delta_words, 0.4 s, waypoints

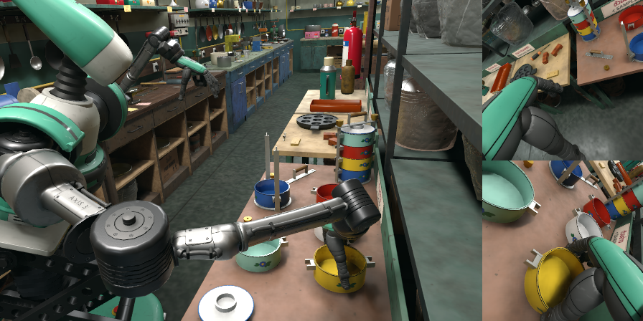R 170 471 566, 12 99 -1, 1 1 100, 96, tips 15 -11 123, 21 105 124, 4 102 125, -12 99 122, -28 98 106. L -157 232 1154, 0 100 0, -99 0 -13, 96, tips 15 12 123, 23 -106 124, 6 -106 125, -10 -40 66, -22 -39 60. Base. Camera 507, -2 38 92, 100 6 0

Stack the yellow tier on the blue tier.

R up 43 away 3 cw 5 close 12t501534503i499481504m500483500r500495501l500502499 L right 0t500500500i500500500m500500500r500500500l500500500 B500500501
